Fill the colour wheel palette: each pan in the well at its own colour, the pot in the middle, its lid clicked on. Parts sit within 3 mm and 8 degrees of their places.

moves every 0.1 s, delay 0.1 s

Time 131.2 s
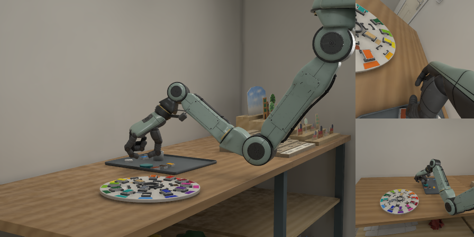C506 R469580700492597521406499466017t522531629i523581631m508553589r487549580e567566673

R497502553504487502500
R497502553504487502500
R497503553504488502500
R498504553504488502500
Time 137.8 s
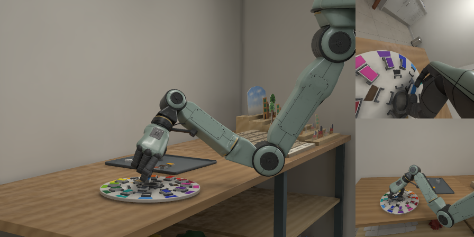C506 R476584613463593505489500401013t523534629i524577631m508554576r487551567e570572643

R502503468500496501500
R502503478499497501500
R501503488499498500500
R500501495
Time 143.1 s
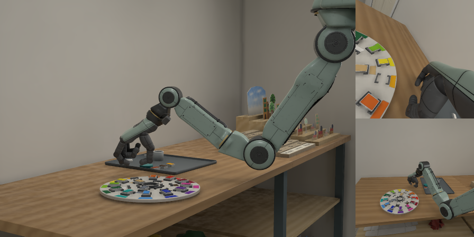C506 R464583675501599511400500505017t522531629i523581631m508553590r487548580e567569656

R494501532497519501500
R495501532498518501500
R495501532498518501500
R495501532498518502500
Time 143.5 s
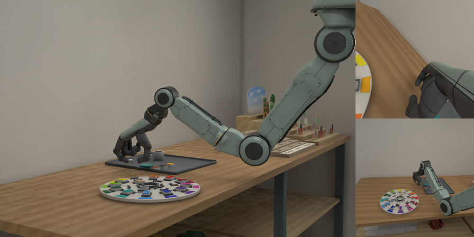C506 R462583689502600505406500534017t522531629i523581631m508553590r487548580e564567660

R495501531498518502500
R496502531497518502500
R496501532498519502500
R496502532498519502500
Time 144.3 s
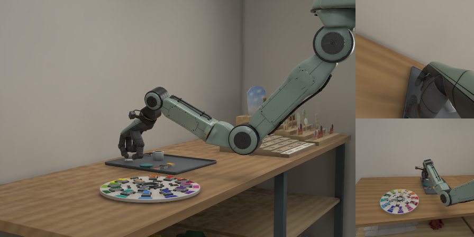C506 R457585719496600496442501581017t522531629i523581631m508553590r487548580e556558670

R495502531499519503500
R495503530499518504500
R496502529499517503500
R497502526500515503500
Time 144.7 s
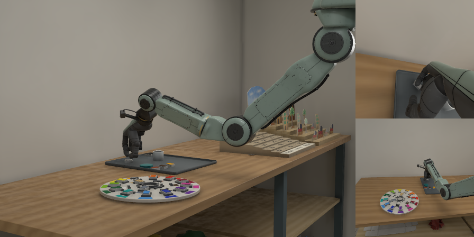C506 R455586731491600496463501593017t522531629i523581631m508553590r487548580e552553674

R497502521501513502500
R498503515500510502500
R499502510500506501500
R500502505500503500500
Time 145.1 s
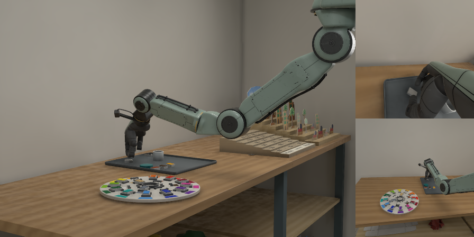C506 R453587739487599497481501598017t522531629i523581631m508553590r487548580e548547678

R500500502
hold
hold
R499502500t500502500i500498500
R499504499i500499499
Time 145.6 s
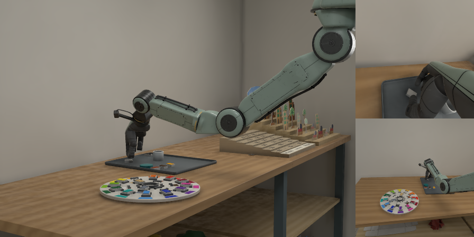C506 R453588740487599497482500598017t522531629i523581631m508553590r487548580e547546678

R500505499t500503499i500497498m500500499r500501499
R500506500t500501500i500498500m499500500r500501500
R500507500i500500501
R500507500t500501500i500499500m500500499r500500499
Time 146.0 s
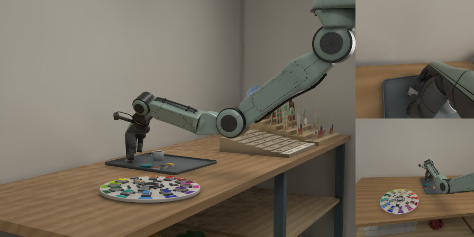C506 R453590740488599497482500598013t522533628i523579630m508553589r487549579e548546678

R500506500t499500500i500499500m500500501r500499500
R500504500t500500499
Rt500502499i500497499m500500499r500500499
Rt501500500i500499500m501500500r500501500
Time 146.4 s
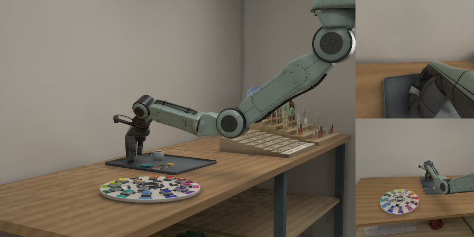C506 R453592740488599497482501598013t522534628i523578630m508553590r487548580e548547678

Rt500502500i500498499m500500499r500500499
Rt500500501i500501501m500500501r500500501
Rt500501501i500499501
Rt500504501i501496501
hold
Rt500504500i501494500
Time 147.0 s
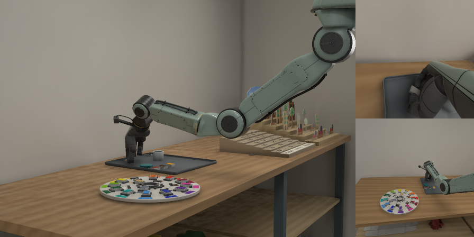C506 R453592740487599497482500598007t522537629i524575631m508553589r487549580e548547678

Rt500498499i500499499
Rt500500498i500497498m500500499r500500499
Rt500503497i500496497m500499496r500500496
Rt501506498
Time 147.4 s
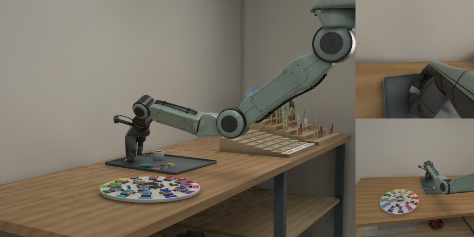C506 R453592740487599497482500598007t522537628i524572630m508553589r487549579e548547678

Rm500500496r500500496
R500498500i501495499m500500496r500500497
R500496500i501495498m500500496r500500497
R500493500t500505498i501494498m500500496r500500497
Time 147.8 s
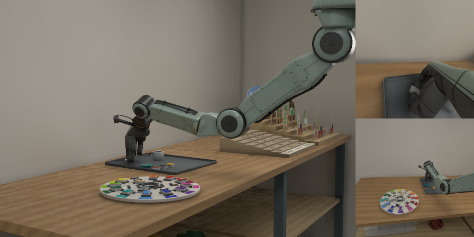C506 R453592740487599497482500598005t523538628i524572631m508552583r487549574e548547678

R500492499t500506498m500500496r500501497
R501491491
R503491480m500500497r500501497
R504492469
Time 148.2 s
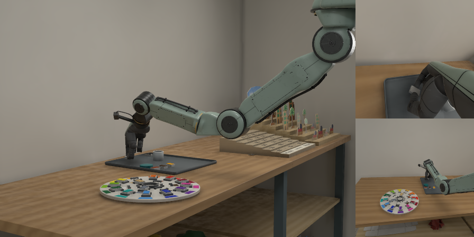C506 R453588737487599497482500598004t522539628i524572631m508552579r487550571e548547677

R505495460500499500500i501494497m500501498r500501497
R505496454
R506497450
R506498447m500501499r500501500
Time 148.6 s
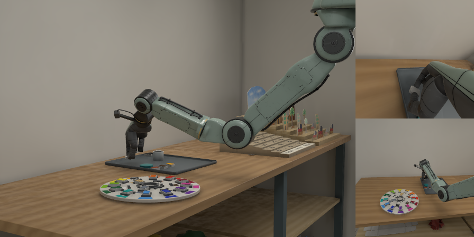C506 R456586719487599498481500598005t522539628i524572631m508553577r487551568e551554669

R506499447
R506499448500499499500
R507499447
R507500447
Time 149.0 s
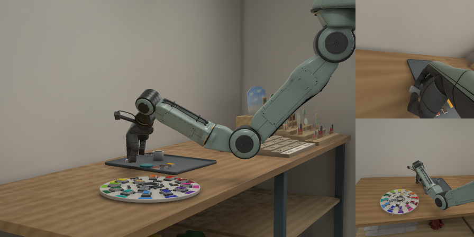C506 R459585696487599498481499598005t522539628i524572631m508554576r487551568e555560657

R506500447499499500500
R506500447
R506500448
R506501448500499499500
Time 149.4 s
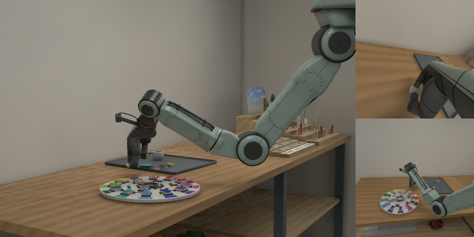C506 R462585670486599498480499598005t522539628i524572631m508554576r487551568e559564644

R506501447
R506501448
R506501448
R506501449499499500500
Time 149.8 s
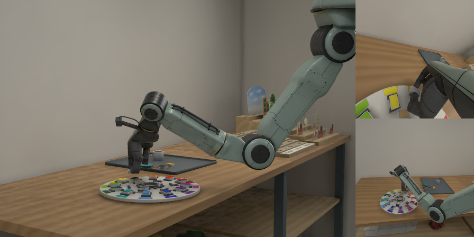C506 R465585647487599498479499598005t522539628i524572631m508554576r487551568e561565634

R506502452
R505503458
R504503466
R503503475499499499500
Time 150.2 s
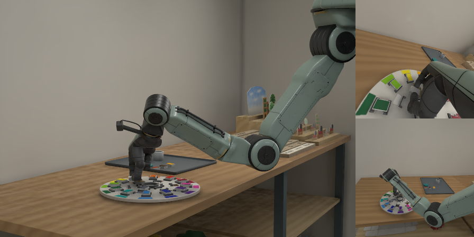C506 R468586629486599498478499598005t522539628i524572631m508554576r487551568e561564627

R503503484
R501502492
hold
hold
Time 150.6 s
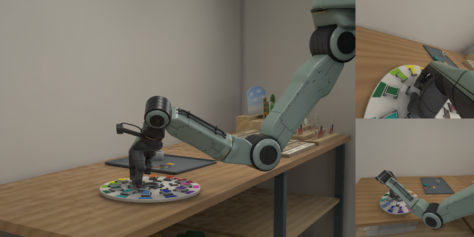C506 R469587623487599497478500597005t522539628i524572631m508554576r487551568e562563624

hold
R500501501500498500500
R500503501500497500500
R500504501500498500500
R500504500
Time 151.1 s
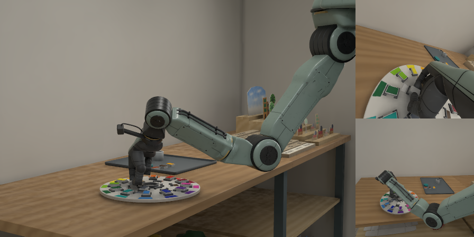C506 R469588623488599496475500597005t522539628i524572631m508554576r487551568e562564624

R500504500
R500504500
hold
hold
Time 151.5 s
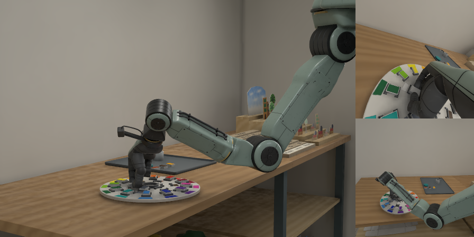C506 R468589623487599496475500597005t522539628i524572631m508554576r487551568e563564624

R501501500
hold
Rt500504499i501495498
Rt500501500i500498500
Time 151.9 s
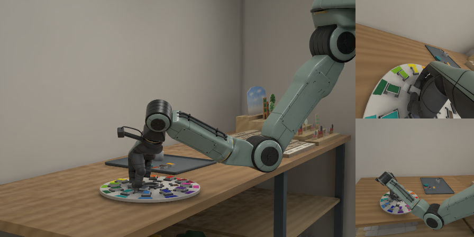C506 R468590623487599496475500597005t523539628i524572630m508554576r487551568e563564624

Rt500499500i500501500
hold
Rt500499500
Rt500499500i500501500
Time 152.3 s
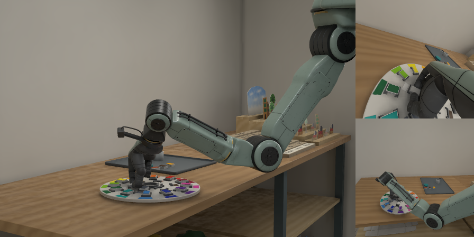C506 R469590623488599496475500597007t523537628i524573631m508554576r487551568e563564624

Rt500496500i500503500
Rt499496500i499504499
Rt499495500
Ri500501500
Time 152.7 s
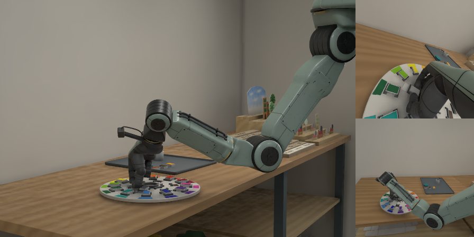C506 R468590624488599496475501597011t523535628i523576630m508554576r487551568e563564624

hold
R501499499t498497501
R501497499
R500494499
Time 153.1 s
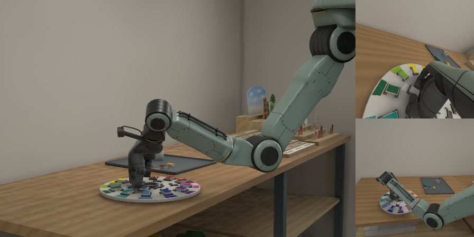C506 R469589624488599496475501597014t523533628i524577630m508554576r487551568e563564624

R500490502
R500489510t500502500i500501500m500499504r500498504
R500491520500502500500t501503500m500498508r500499506
R501494532500504500500m500498509r500499506
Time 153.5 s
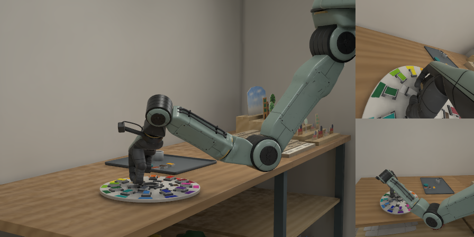C506 R469585626487599496475500597014t522532628i524577631m508553578r487550570e562564626

R501496541500504500500t500502500m500500507r500499507
R501497547501504500500m500501506r500499506
R500496551501505500500r500499505
R501498552500506500500
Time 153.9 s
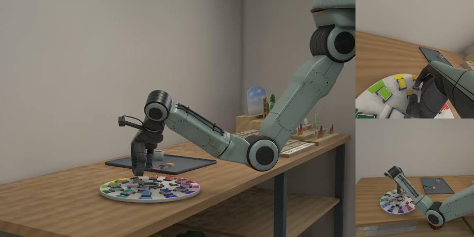C506 R469584642487599497481500598011t522535628i524578631m508552587r487549577e562565632

R501499553500505500500
R501499552501505500500
R501499552501505501500
R501499552500505501500
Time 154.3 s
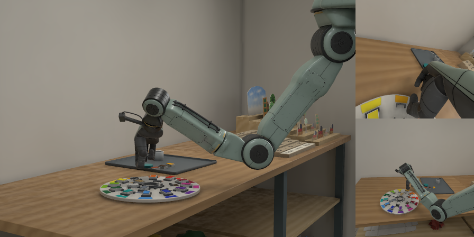C506 R469583668487599498489500599011t522535628i524578631m508553589r487549580e560565644

R501499553500506500500
R501499553501506500500
R501500552501505500500
R501500552501505500500
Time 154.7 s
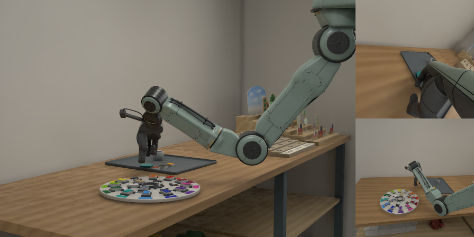C506 R469583689487599499497501600011t522535628i524578631m508553589r487549580e559564652

R501500552501505500500
R501500552501505501500
R501501552500505501500
R501500552500506500500
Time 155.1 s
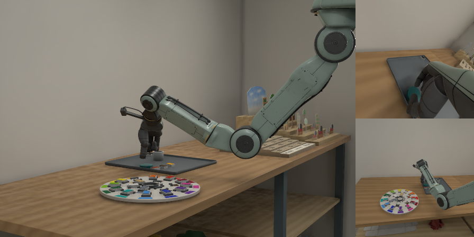C506 R469583715487599500505500600011t522535628i524578631m508553589r487549580e555559665

R501501552501506500500
R501501552501505501500
R501501552501505501500
R501501552501505500500
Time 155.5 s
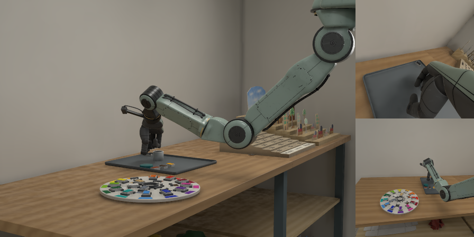C506 R469584739487599501514501599011t522535628i524578631m508553589r487549580e552552676

R501502552501505500500
R501502551501505501500
R501502549501505501500
R500502542501504500500
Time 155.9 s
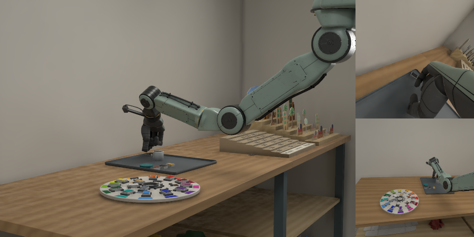C506 R470585759487599502520500598011t522535628i524578631m508553589r487549580e549543686

R500502534500504500500
R499502524
R499502516501502501500
R499501507
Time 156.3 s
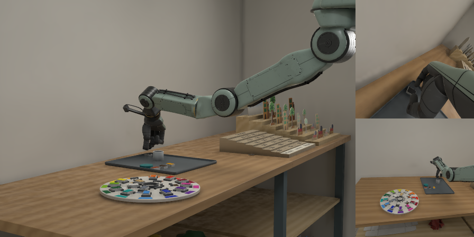C506 R470586775488599502526501597011t522535628i524578631m508553589r487549580e545529696

R500500502
hold
hold
R499504499t500501500i500498500
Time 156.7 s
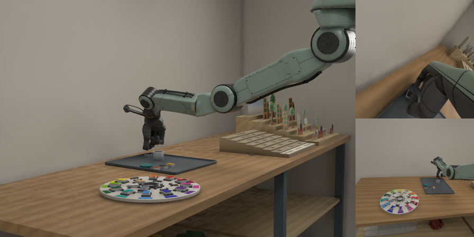C506 R470586777487599503527500596011t522535628i524578631m508553589r487549580e545528697

R499508498
R500510498t500503499i500496499m500500498r500500498
R500509499t500500501i499500500m500500501r500499500
R500506500t500501499i500498499m500499500r500500499
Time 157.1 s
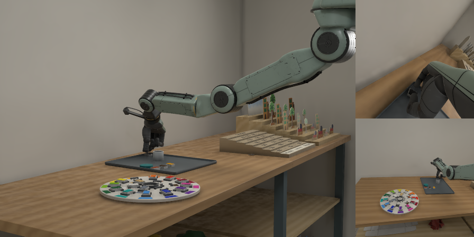C506 R470590777487599503527500596008t522537628i524575630m508553588r487549579e544528697

R500503500t500500501i500501500m500500502r500500501
R500502500
R500501500
hold
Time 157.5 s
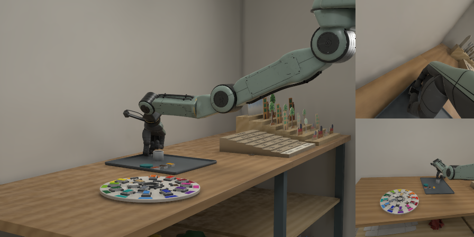C506 R470591777487599503527500596008t522537629i524576630m508552590r487548579e544527697

hold
Rt500503500i500497501
Rt500505500i500496501
Ri500495500
Ri501494500
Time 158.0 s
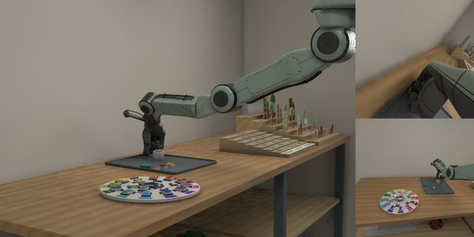C506 R470591777487599503527500596004t522540629i524573631m508553590r487548580e544527697

Rt500499499i500498499m500500499
Rt501501498i501496498m500500498r500500498
Rt501505496i501495496m500499496r500500496
Rm500500496
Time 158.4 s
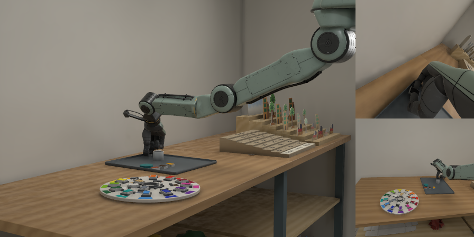C506 R470591777487599503527500596004t522539629i524571631m508553589r487549579e544527697

R500499500t501507497i501494497m500500496r500500496
R500498500i501494498m500500496r500500497
R500495500m500500496r500500497
R500492500m500500496r500501497
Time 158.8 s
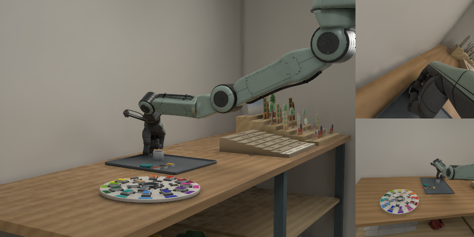C506 R470591777487599503527500596004t522539629i524572631m508552583r487549574e544527697

R501489497500499500500
R501485491500496500500m500500496r500501497
R502485484500493500500
R502488478500490500500i501494497m500501497r500501497
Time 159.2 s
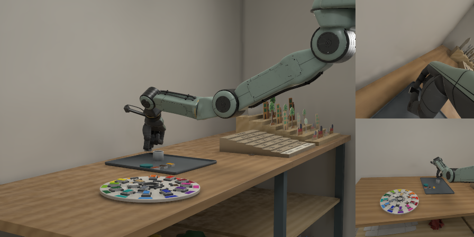C506 R470584773487599503521500598004t522539629i524572631m508553578r487550570e547535694

R503492475500488499500
R504494471500487499500
R504495467499485500500m500501499r500501499
R504495463499483500500
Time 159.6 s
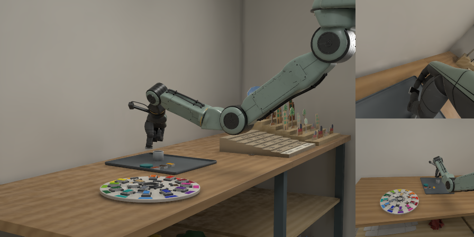C506 R472581762487599501504499600005t522539629i524572631m508554577r487551568e552545688

R504496461500482500500
R504497461500482500500
R503498461499482500500
R503499461499481500500
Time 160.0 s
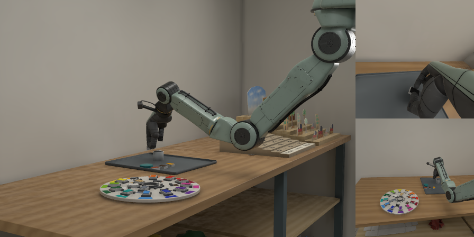C506 R474579743487599497474499596005t522539629i524572631m508554576r487551567e562560678

R504499461499481499500
R504499460499482499500
R503500460499482500500
R503501461499482500500
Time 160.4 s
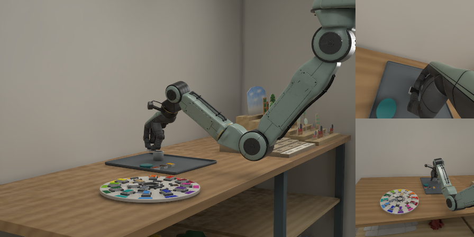C506 R476579727489599494451499587005t522539629i524572631m508554576r487551567e567565673

R503501461499482500500
R503501460499481500500
R503501460499481500500
R504501461499482499500
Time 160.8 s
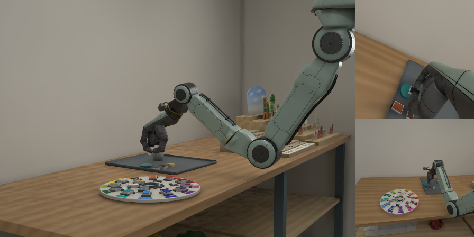C506 R478579709490599491429499570005t522539629i524572631m508554576r487551567e572570668

R504501461499482499500
R503502461499482500500
R503502460499482500500
R503502460499481500500
